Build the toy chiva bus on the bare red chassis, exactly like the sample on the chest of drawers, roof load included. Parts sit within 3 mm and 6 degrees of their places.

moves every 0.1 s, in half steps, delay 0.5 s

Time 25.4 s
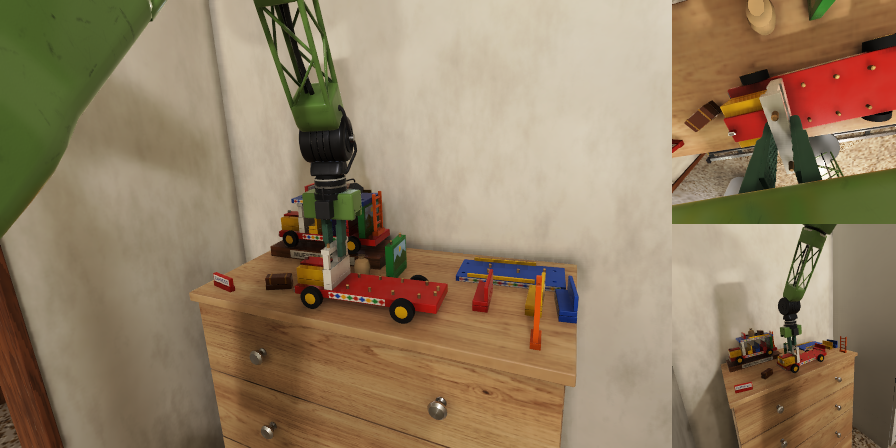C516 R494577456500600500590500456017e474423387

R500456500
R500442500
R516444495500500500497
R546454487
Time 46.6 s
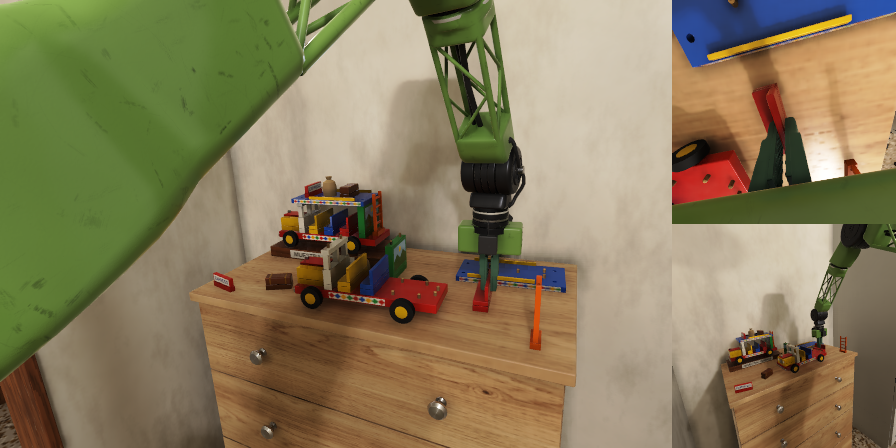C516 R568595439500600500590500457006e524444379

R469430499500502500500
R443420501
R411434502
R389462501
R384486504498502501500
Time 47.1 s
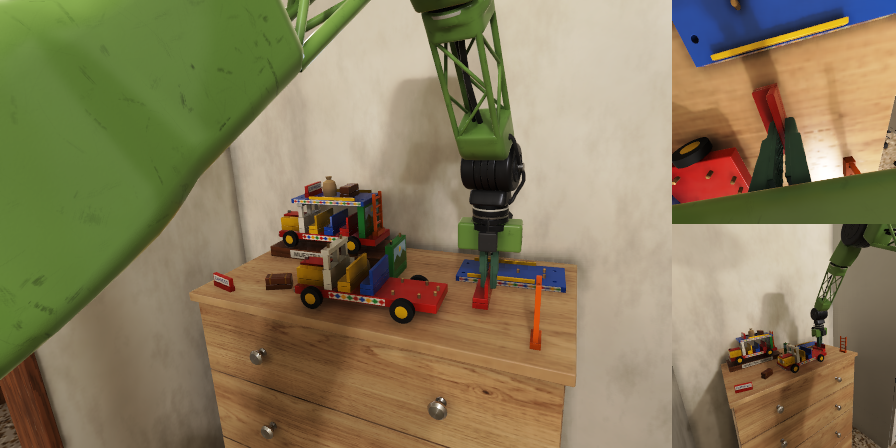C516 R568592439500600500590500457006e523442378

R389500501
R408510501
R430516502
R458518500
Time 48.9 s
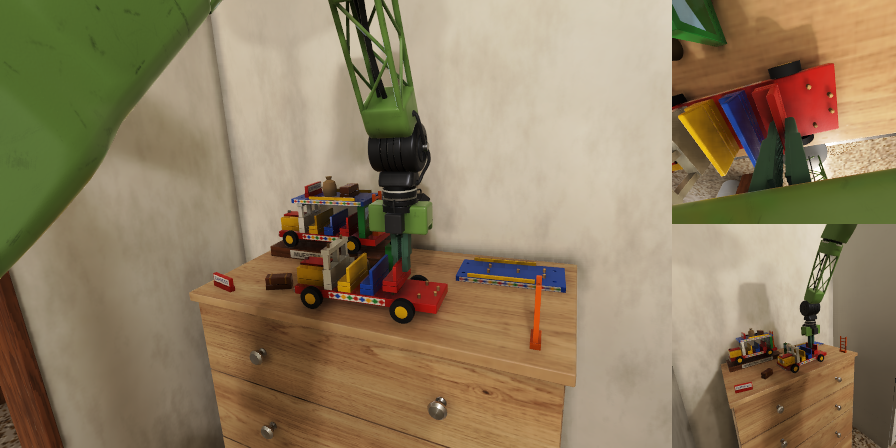C516 R526582440500600500590501456006e496425380

R500510500
R500500500
hold
hold
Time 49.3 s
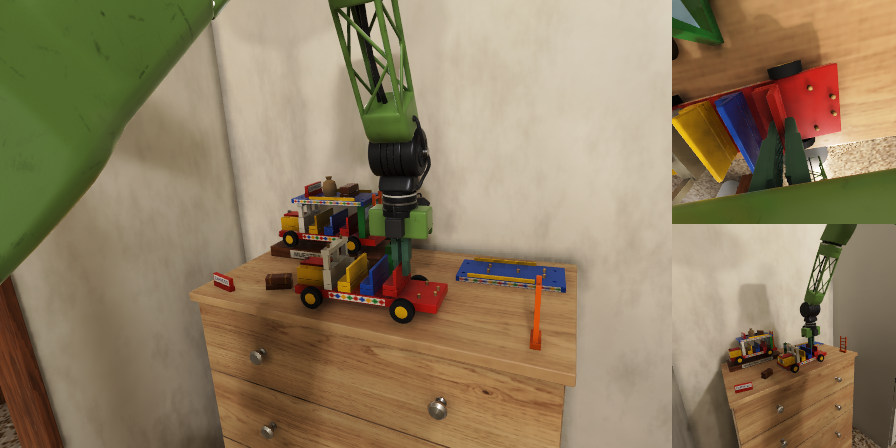C516 R526584440500600500590501456006e497426381

hold
hold
hold
R500500500500500500510
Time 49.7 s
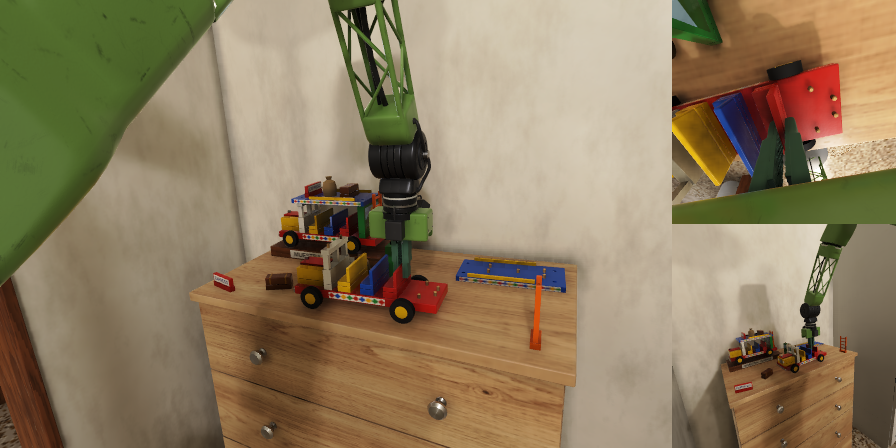C516 R526585440500600500590501456006e497427381

hold
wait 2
R500498500
R500484500
R500466500
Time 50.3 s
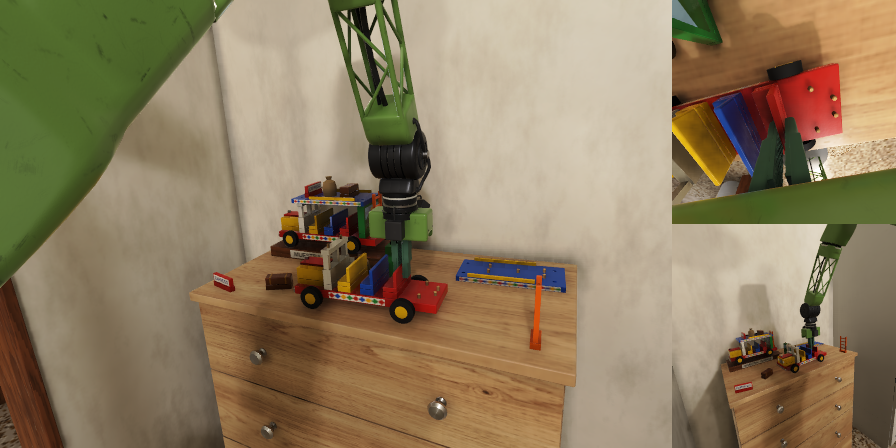C516 R526585440500600500590500456008e497427381

R500440508
R500426521500500500520
R503440553
R504464583500502500500
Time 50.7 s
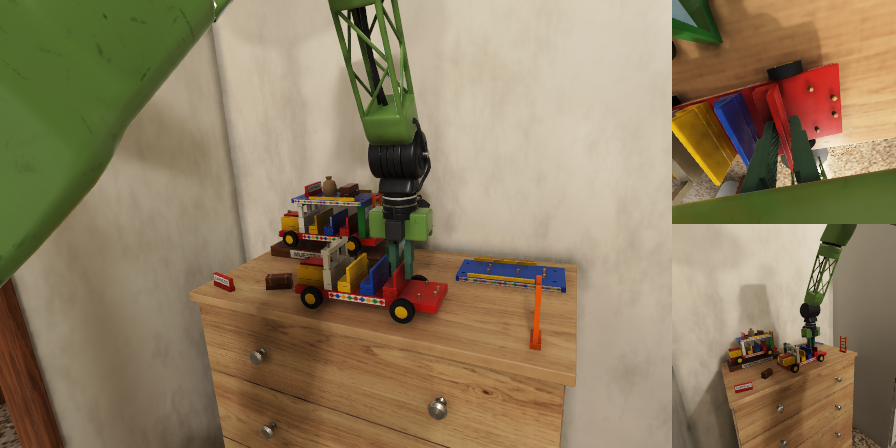C516 R526585440500600500590500456016e497427381

R505488606
R506498611498502499500
R507506607
R505512598501502498500
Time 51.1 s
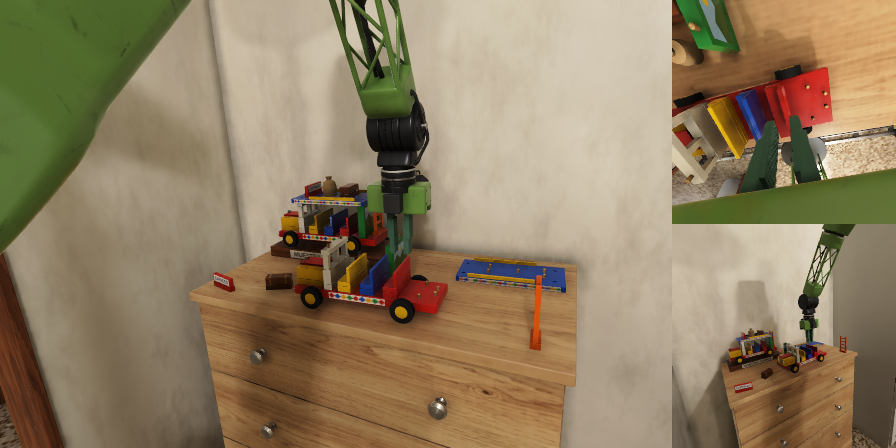C516 R526571443500600501590501456020e494420377

R504516576502502499500
R503520557
R504522535
R500518515
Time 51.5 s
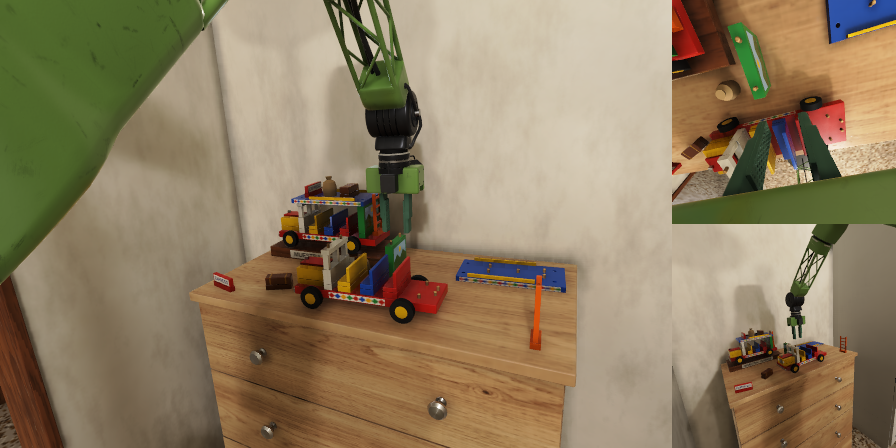C516 R528568466500600499589500454036e492428385

R499510504
hold
hold
hold
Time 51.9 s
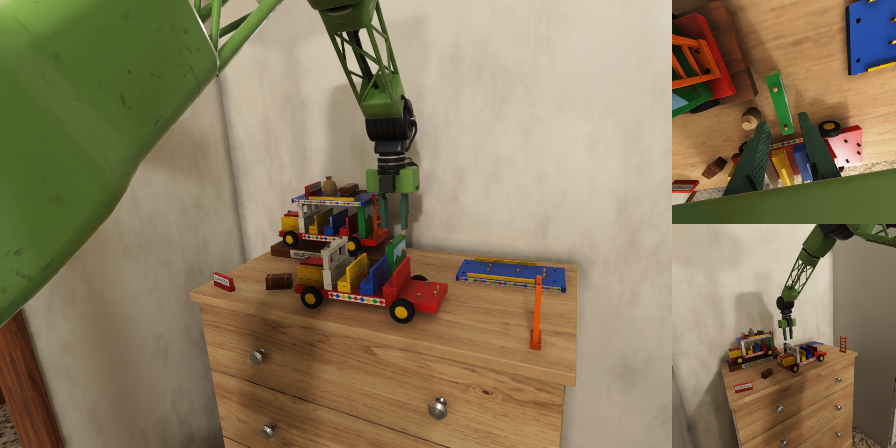C516 R529572481500600500589500453036e492440394

R502514501500502500500
R504532501
R502548501
R500552500
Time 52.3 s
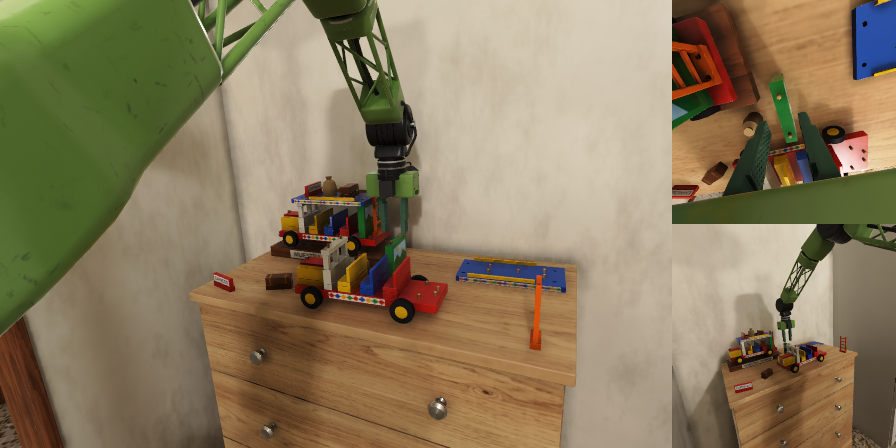C516 R529574482500600500589500453036e493443396

R500542500
R500528500500500500471
R501510498
hold
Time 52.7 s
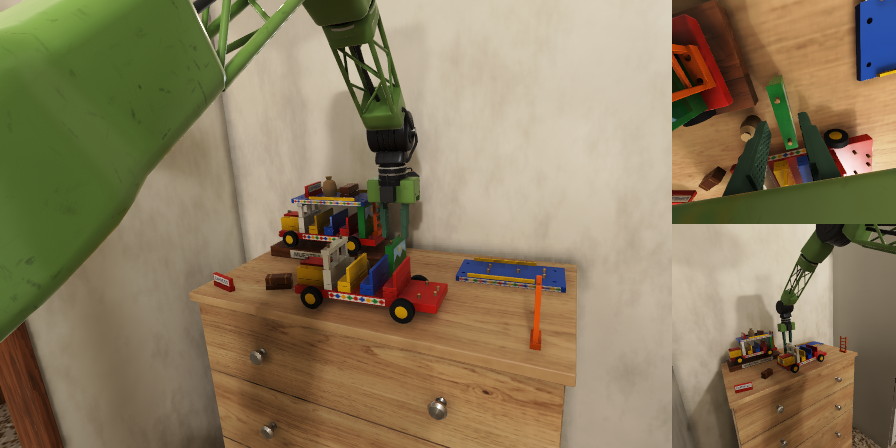C516 R529579483500600500588500453036e493445397

hold
hold
hold
R500498500
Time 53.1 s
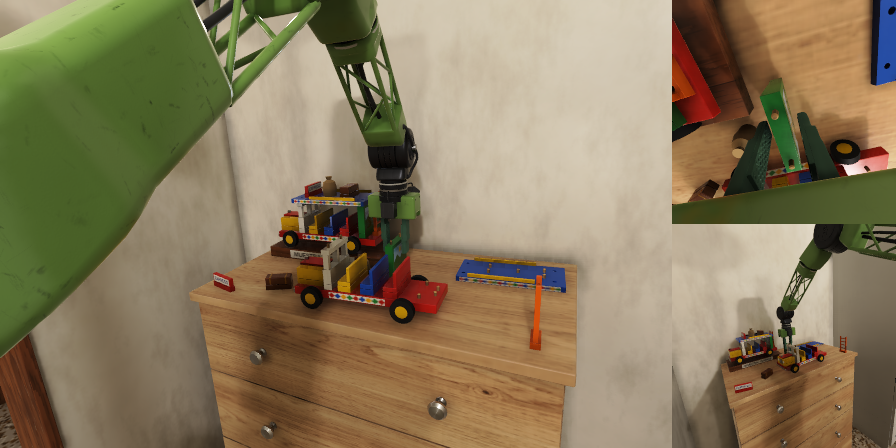C516 R529587482500600500588500453030e494450400

R500482500
R501460498
R502430488
R503408476
R506404454
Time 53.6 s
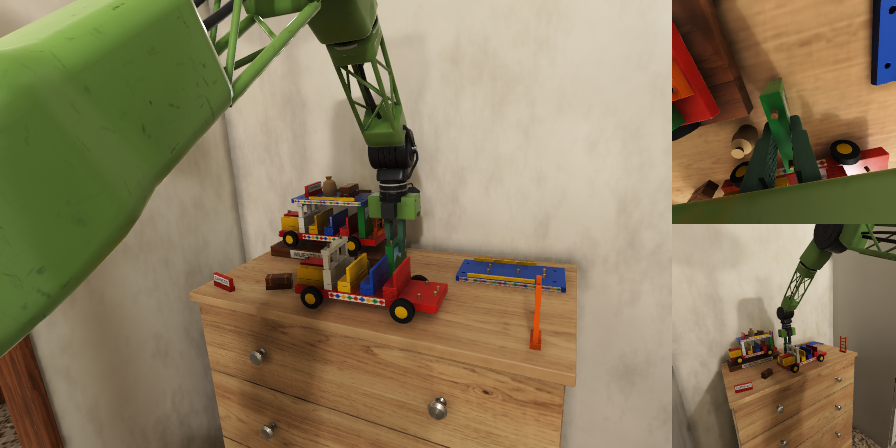C516 R529587482500600500588500453017e495450400

R509414430500498500500
R512440405
R515464391498498501500
R516484386498498501500
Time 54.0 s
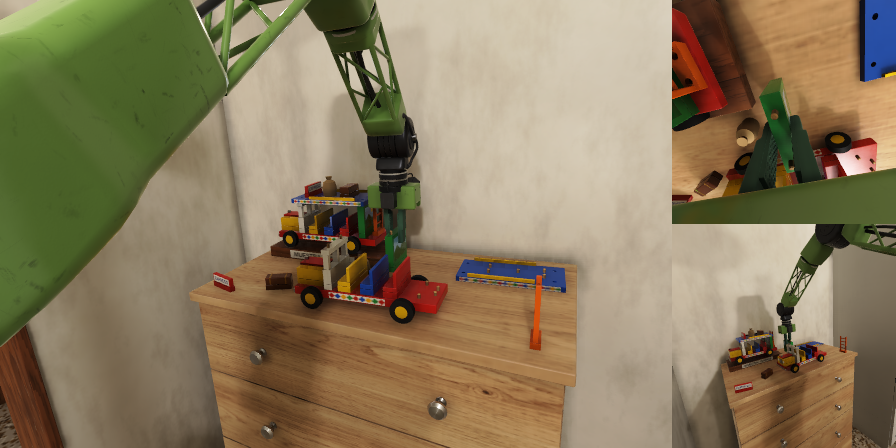C516 R529581482500600500588500453017e494444397

R516500386
R512522399500498500500
R510542419
R507554450
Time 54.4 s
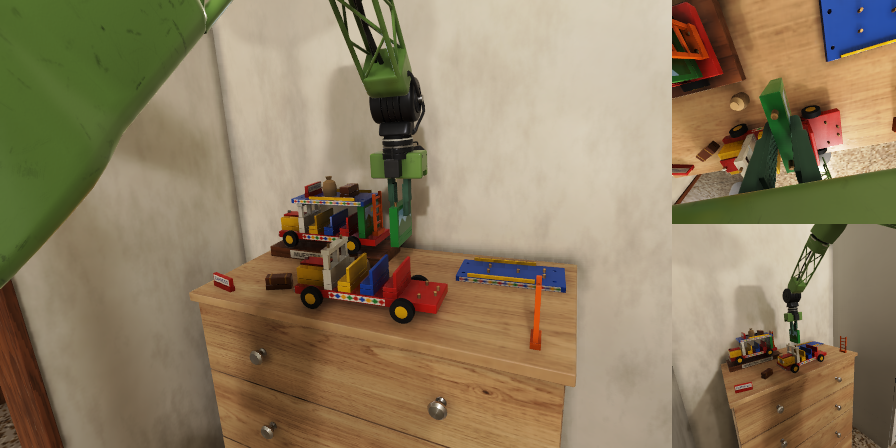C516 R531561467501600501589500454017e492426383

R503552476
R500542492
R501528498
R500510500500498500500
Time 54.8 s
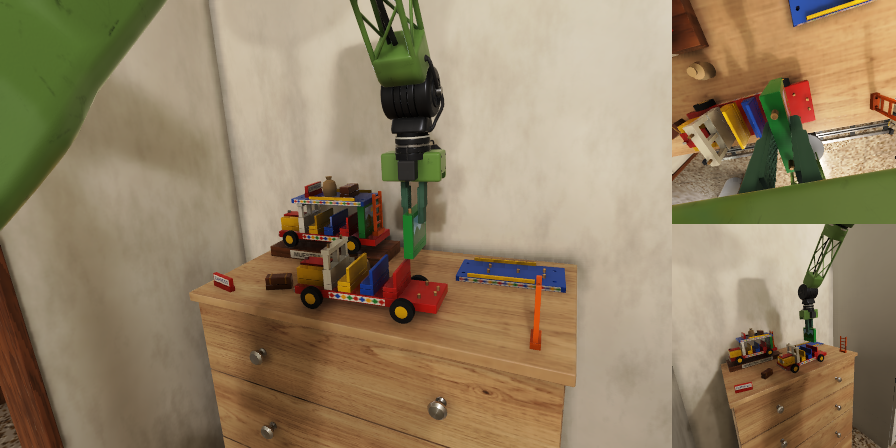C516 R534561442500600501589500455017e495415371

R500502500
hold
hold
hold
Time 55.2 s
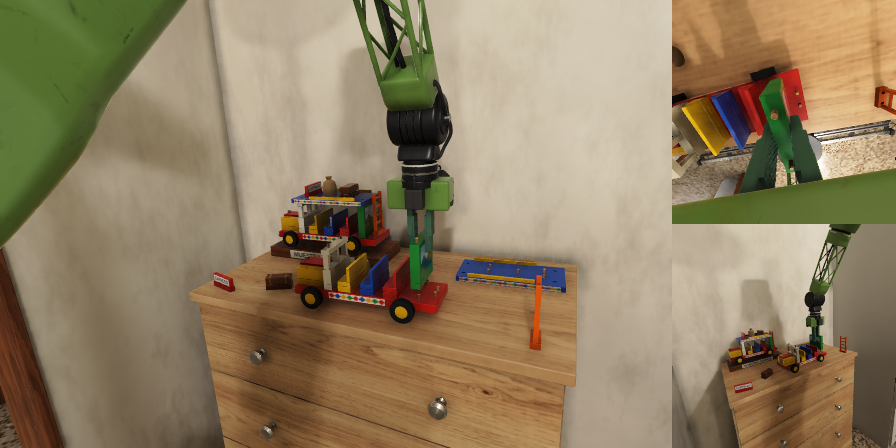C516 R535572435500600500589500455017e499418372

R499502502
R501506502
R502510501
R500510500
R498510499
R500510500
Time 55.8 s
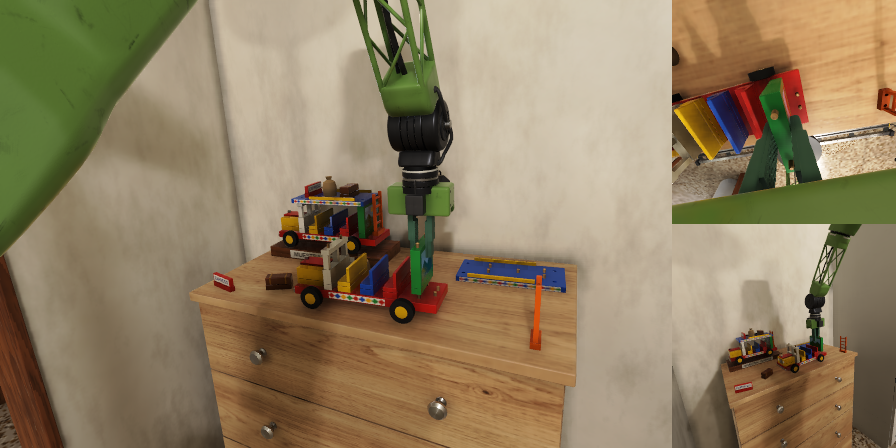C516 R535573435500600500590500456017e500419373

R500510500
R500508500
R500510500
R500510500
